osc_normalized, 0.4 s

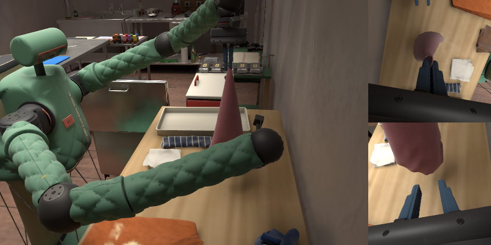R 889 -387 227, -14 75 -65, 98 18 0, 31. L 842 -210 457, 0 -24 -97, -100 5 -2, 2. Base. Camera 799 -1165 746, -10 88 -46, 99 9 -4

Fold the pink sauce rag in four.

[-0.018, 0.031, 0.003, 0.018, 0.007, 0.067, 0.44, -0.050, 0.018, 0.002, 0.019, -0.107, -0.259, 0.99, 0.000, 0.000, 0.000]
